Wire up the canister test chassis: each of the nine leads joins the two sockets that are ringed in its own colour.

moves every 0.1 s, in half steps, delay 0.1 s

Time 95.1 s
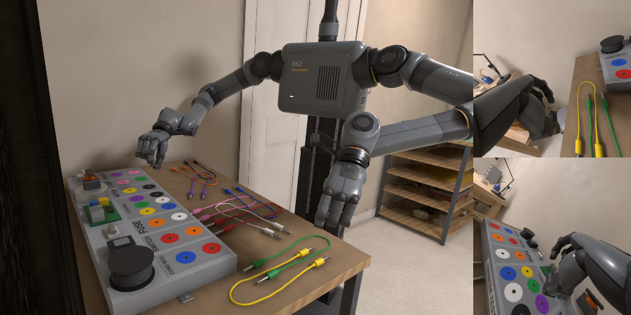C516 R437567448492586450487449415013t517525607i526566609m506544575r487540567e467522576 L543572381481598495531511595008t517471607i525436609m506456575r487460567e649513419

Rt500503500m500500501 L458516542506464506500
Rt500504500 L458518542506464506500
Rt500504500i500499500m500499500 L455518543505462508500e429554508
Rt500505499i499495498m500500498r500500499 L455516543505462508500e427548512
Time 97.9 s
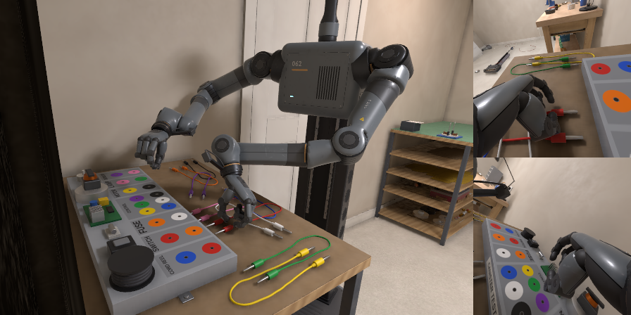C516 R437568448492586450487450415009t517528608i526564609m506544575r487540567e467521576 L497598424470591471415489552008t517471607i525436609m506456575r487460567e578546450

L500522500
L500514500
L503512499
hold
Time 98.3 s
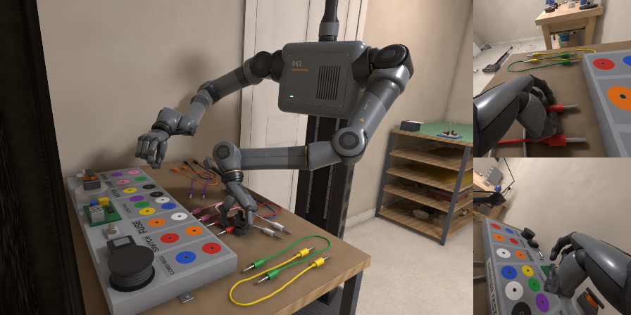C516 R437567448492586450487450415009t517528608i526564609m506544575r487540567e467521576 L498602423470591470415489552008t518471607i526436608m506456575r487460567e578547451

L503514499t499501501
Li500499502
L503514499
hold
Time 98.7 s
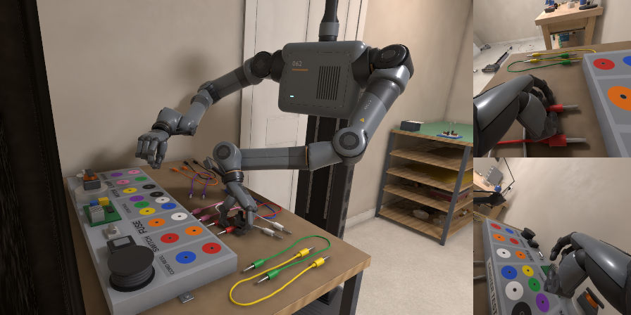C516 R437567448492586450487450415009t517528608i526564609m506544575r487540567e467521576 L498602423470590470415489552008t518471607i525437608m506456575r487460567e579547450

hold
hold
Lt499496501i499503502
Li500504501
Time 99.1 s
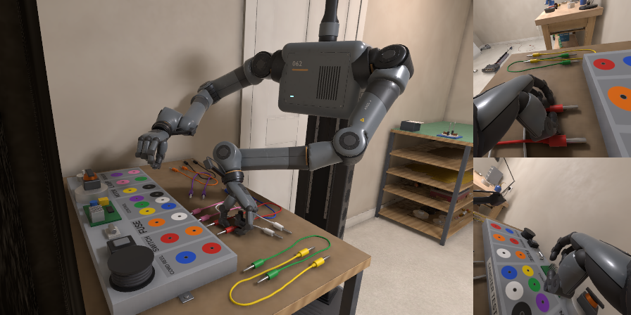C516 R437567448492586450487450415009t517528608i526564609m506544575r487540567e467521576 L498602423470590470415489552008t518471607i525437608m506456575r487460567e579547450

hold
Li500504500
Lt499498500i499504500
Lt499501501i500499501
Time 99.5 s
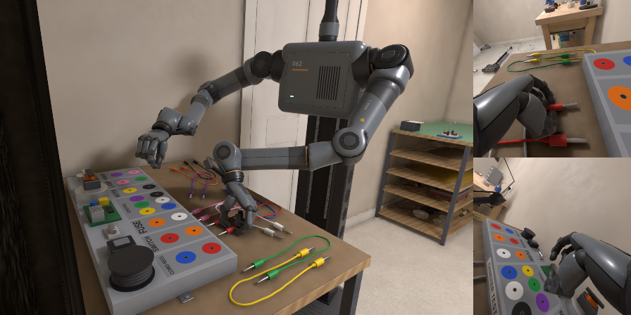C516 R437567448492586450487450415009t517528608i526564609m506544575r487540567e467521576 L498602423470591470415489552003t518468607i525441608m506456575r487460567e579547450

Lt500496498i500505498m500500499r500500499
Lt501488495i499511494m500500497r500500497
Lt502483492i499515491
L501512498m500500497r500500497
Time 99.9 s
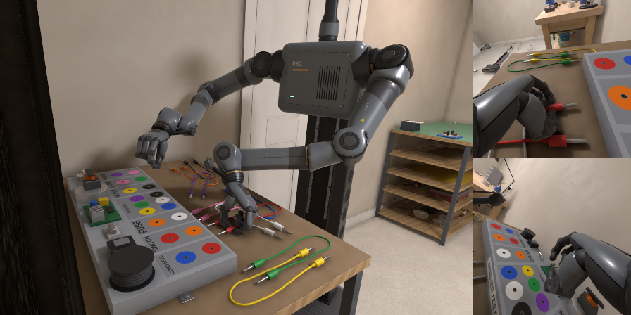C516 R437567448492586450487450415009t517528608i526564609m506544575r487540567e467521576 L498602423470591470415489552001t518467606i525444607m506456573r487460565e579547451

Lt502484494i499514493m500500497r500500497
Lm500500497
Lm500500497r500500497
hold
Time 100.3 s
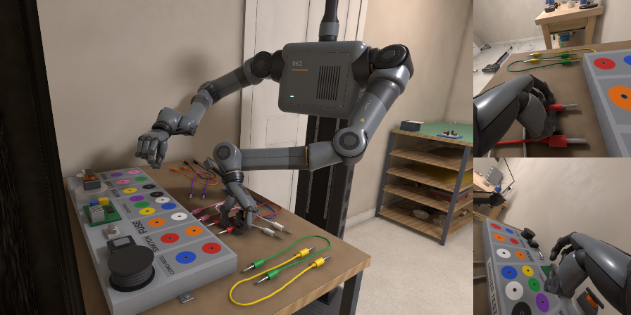C516 R437567448492586450487450415009t517528608i526564609m506544575r487540567e467521576 L498602423470591470415489552000t518467606i525444607m506456570r487460562e579547451

L501506498t502484493i499515492m500500497r500500497
L501496498
L501480498
L500462500t504483492i499515490m500500497r500499498e504494486
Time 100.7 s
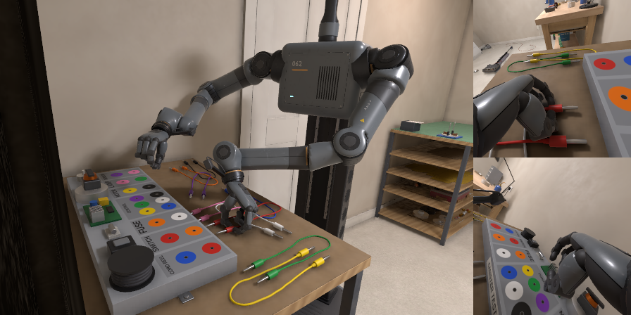C516 R437568448492586450487450415009t517528608i526564609m506544575r487540567e467521576 L498601423470591471415489552000t516466606i525445608m506456567r487460559e579547450

L500458500t504486495i499512493
L500466500t503491497i499509496m500500497
L501478498t503492498i499507497m500499498r500499499
hold
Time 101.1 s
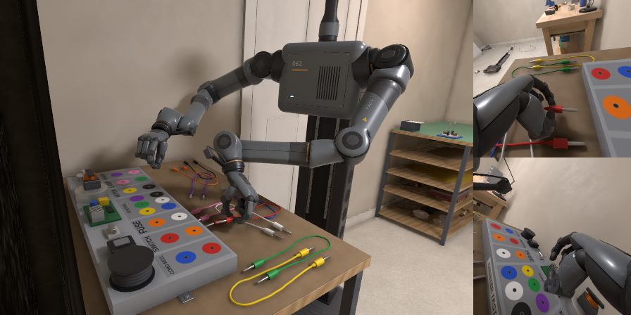C516 R437567448492586450487450415009t517528608i526564609m506544575r487540567e467521576 L498594423470591471415489552000t515466607i525444609m506456563r487459557e579546448

L500498500m500499500r500499499
hold
hold
L499488494500512493500
L497478489501524484500
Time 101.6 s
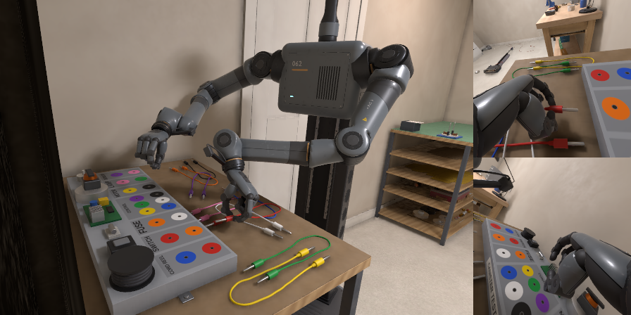C516 R437567448492586450487450415009t517528608i526564609m506544575r487540567e467521576 L498593423470591471415489552000t515467608i525444609m506455563r486457556e579546448

L497476486501528479500
L497480489499530478500
L497480489499532478500
L497480489498532480500
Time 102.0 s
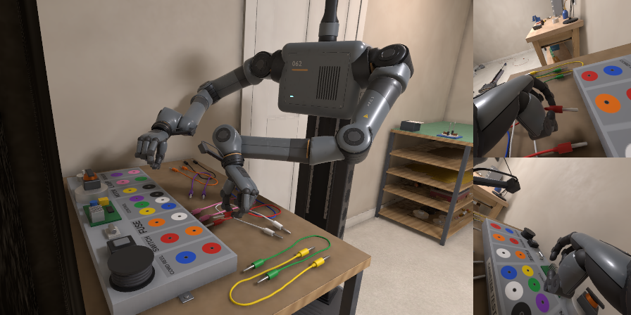C516 R437567448492586450487450415009t517528608i526564609m506544575r487540567e467521576 L498589421478594475426500567000t515467608i525444609m506455563r486457556e579543444

L497480489496530479500e499478471
L497482489495530478500
L497482489496530479500
L497480489495530481500
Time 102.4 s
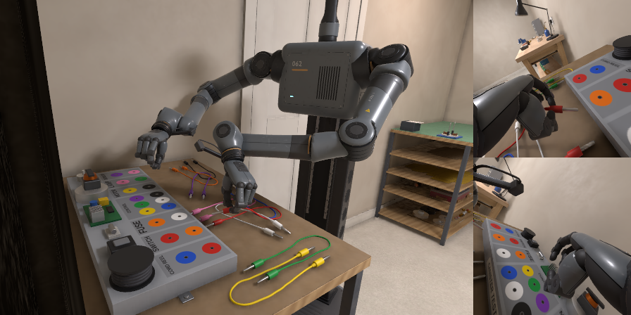C516 R437567448492586450487450415009t517528608i526564609m506544575r487540567e467521576 L497585418488596477445513582000t515467608i525444609m506455563r486457556e578539438

L496480488494532480500
L496482488493532481500
L496482488493532481500
L497482489491530480500
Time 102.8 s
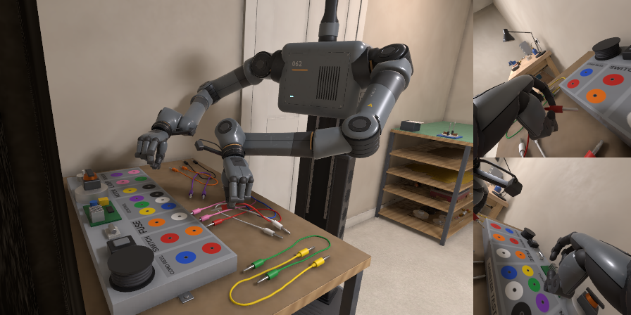C516 R437567448492586450487450415009t517528608i526564609m506544575r487540567e467521576 L497581416496597474468523592000t515467608i525444609m506455563r486457556e579535433

L496482488490530482500
L496484488490530482500e505472473
L495484485488532481500
L495484485488532481500
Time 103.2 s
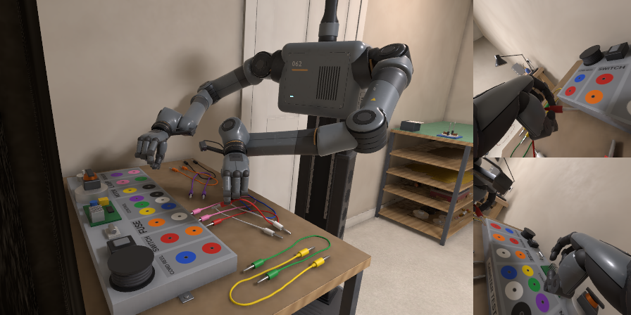C516 R437568448492586450487450415009t517528608i526564609m506544575r487540567e467521576 L496577413503594467493533594000t515467608i525444609m506455563r486457556e580530428

L495484485487530483500
L495484485488530485500
L495488485488532485500
L496488483486532484500
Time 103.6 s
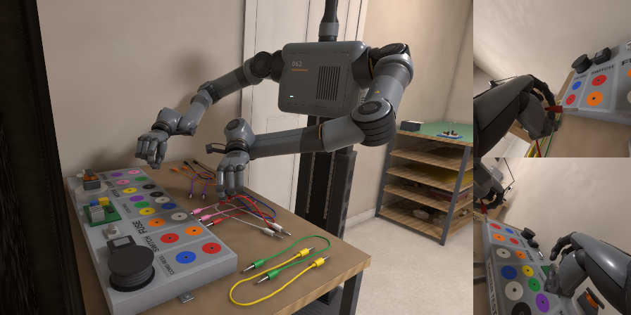C516 R437567448492586450487450415009t517528608i526564609m506544575r487540567e467521576 L495574410507590457519541589001t515467608i525444609m506455563r486457556e581525423

L495488485483530485500e509468477
L493488484485530486500
L494490482485530486500
L494492482484532488500
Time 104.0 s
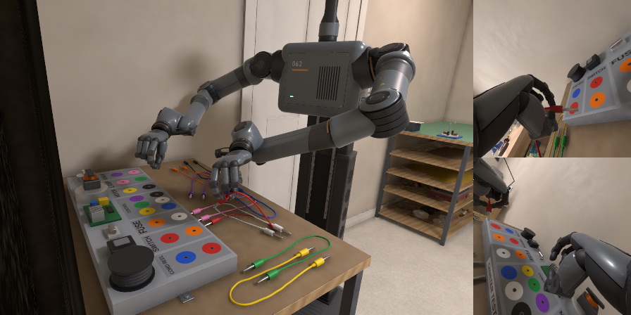C516 R437567448492586450487450415009t517528608i526564609m506544575r487540567e467521576 L494571406505584445543547577001t515467608i525444609m506455563r486457556e584518418

L494492482482532487500
L494494482481530488500
L494494482483530490500e512470484
L494496482483532490500e515468483
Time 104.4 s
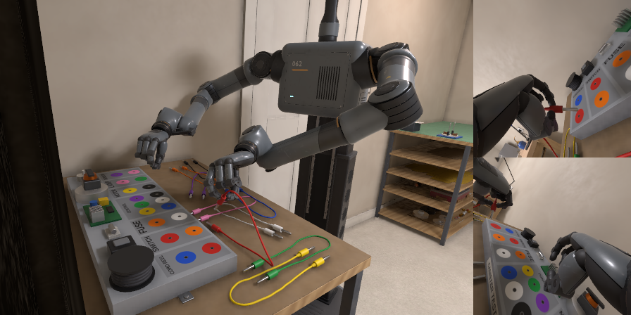C516 R437567448492586450487450415009t517528608i526564609m506544575r487540567e467521576 L492569401499575434564551558001t515467608i525444609m506455563r486457556e587513414

L493496481480532490500t503490495i499508495e517468484
L495500481482530491500
L495500481481530493500t503491496i499507496
L495500481481532493500t503490496i499508496
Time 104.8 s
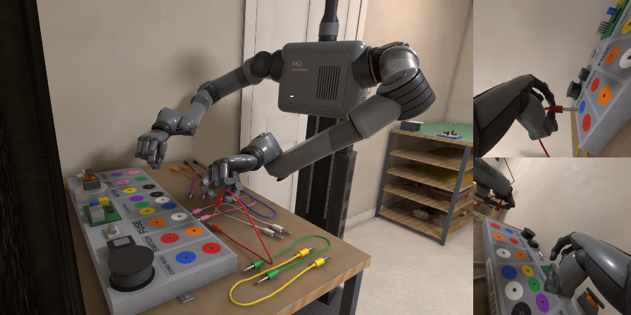C516 R437567448492586450487450415009t517528608i526564609m506544575r487540567e467521576 L491568397488566426578552534000t515466607i525444609m506455563r486457556e590507411

L494500482480532495500t503491496i499507496
L494502482480530495500t503490495i499509495
L494504482480530495500t503491496i499507496e506480494
L494506482479532496500e503480495
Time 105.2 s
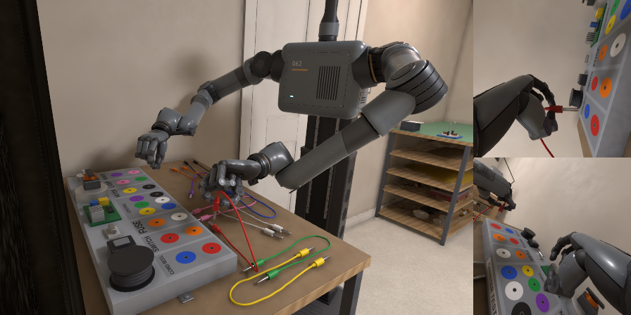C516 R437567448492586450487450415009t517528608i526564609m506544575r487540567e467521576 L489568393473555421585551507000t515466607i525444609m506455563r486457556e594503409

L494508482479532496500e502484497
L495512481480530497500i499508495
L495518481485524498500i499507496
L495524481489518498500
